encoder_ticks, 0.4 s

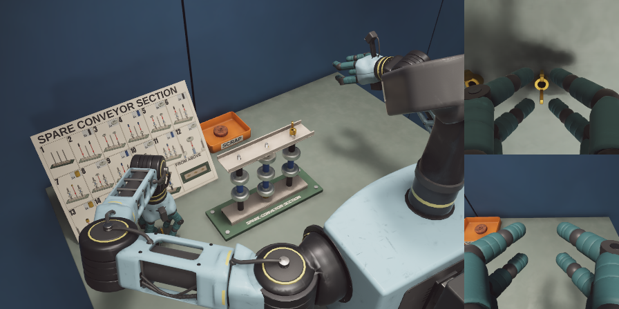R joints 26 33 -3 125 28 -80 108, 584 -277 292, 90 7 -44, 8 -100 0, 30, tips 19 -23 131, 19 23 131, -19 24 131, -19 -23 131. L joints 89 54 -108 87 -89 72 -54, 510 308 33, -1 0 -100, 6 -100 0, 15, tips 19 15 131, 19 -15 131, -19 -15 131, -19 15 131. Torso joints 725. Base. Camera -211 439 941, 67 -31 -68, -45 -89 -4
2339,2428,2017,3467,2364,1142,3280,30,19,-23,131,19,23,131,-19,24,131,-19,-23,131,3060,2664,823,3040,1032,2862,1438,15,19,15,131,19,-15,131,-19,-15,131,-19,15,131,725,0,0,2048

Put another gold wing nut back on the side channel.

2339,2428,2017,3467,2364,1142,3280,29,19,-23,131,19,22,131,-19,23,131,-19,-23,131,3047,2659,818,3036,1020,2847,1443,15,19,16,131,19,-16,131,-19,-16,131,-19,15,131,725,0,0,2048
